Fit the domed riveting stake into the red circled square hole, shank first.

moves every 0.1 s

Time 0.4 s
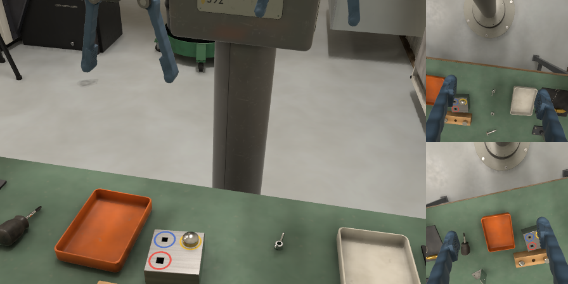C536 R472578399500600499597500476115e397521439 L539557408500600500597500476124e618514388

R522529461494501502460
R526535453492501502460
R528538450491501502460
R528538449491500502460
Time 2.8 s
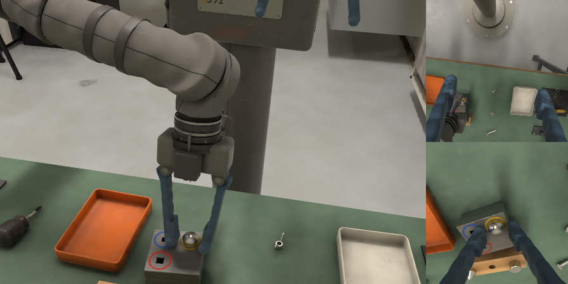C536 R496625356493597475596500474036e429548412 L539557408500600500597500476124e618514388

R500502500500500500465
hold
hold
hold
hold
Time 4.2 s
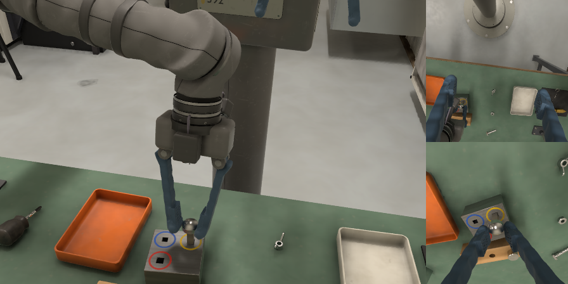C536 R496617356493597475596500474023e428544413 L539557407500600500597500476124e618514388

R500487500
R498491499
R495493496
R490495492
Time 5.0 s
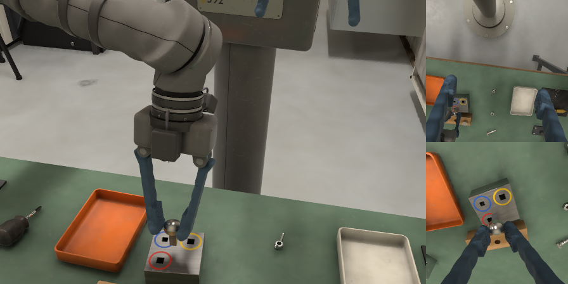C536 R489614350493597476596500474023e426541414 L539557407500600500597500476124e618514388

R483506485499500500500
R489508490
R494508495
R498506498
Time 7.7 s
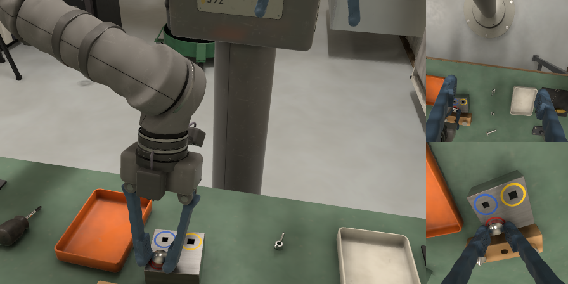C536 R485625347493597476596500472023e425548414 L539557407500600500597500476124e618514388

hold
hold
R500500500
hold
hold
hold
R500500500500500500512
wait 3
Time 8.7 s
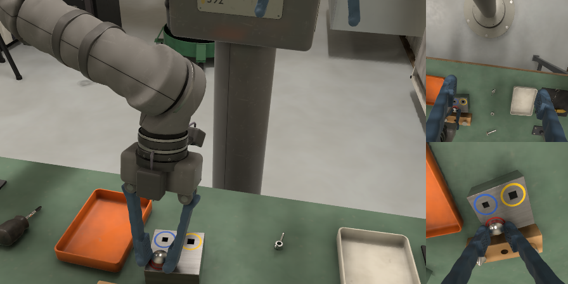C536 R485625347493597476596500472028e425548414 L539557407500600500597500476124e618514388

hold
hold
R500499500
R500494500
R500486501500500500525
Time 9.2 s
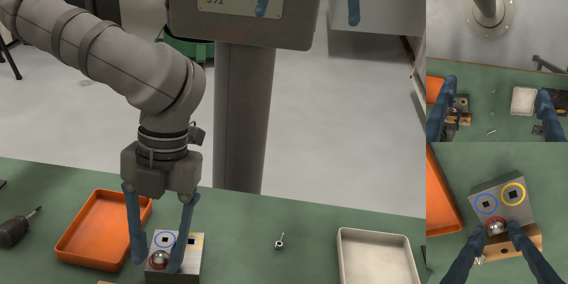C536 R485624347493597476596500472041e425548414 L539557407500600500597500476124e618514388

R501475502
R501466506
R503460512
R505460517
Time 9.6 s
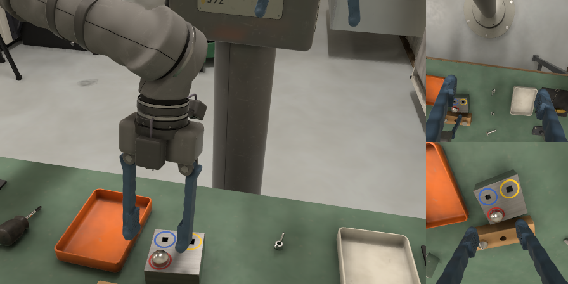C536 R486613349493597475596500472060e424541415 L539557407500600500597500476124e618514388

R505466518500500500500
R504476515
R502487509
hold
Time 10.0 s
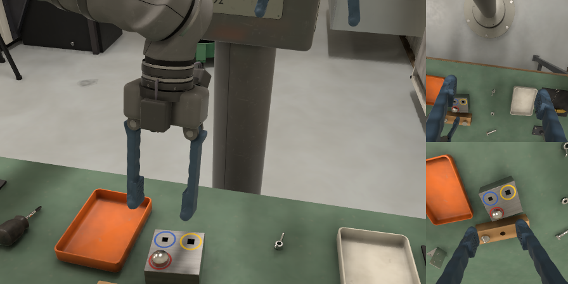C536 R487605354493597475596500472060e422535416 L539557407500600500597500476124e618514388

hold
hold
hold
hold
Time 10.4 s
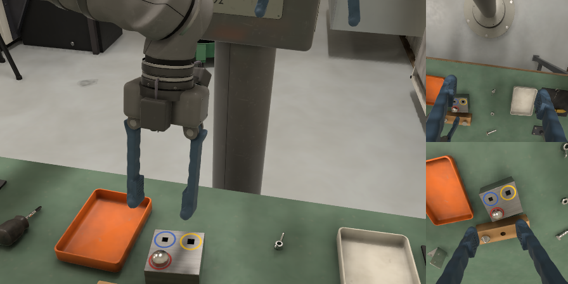C536 R487605354493597475596500472060e422534416 L539557407500600500597500476124e618514388

hold
hold
hold
hold
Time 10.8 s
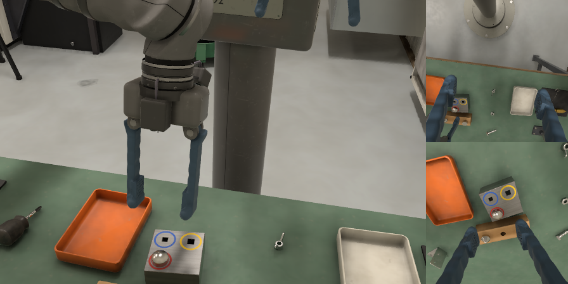C536 R487605354493597475596500472060e422534416 L539557407500600500597500476124e618514388

done
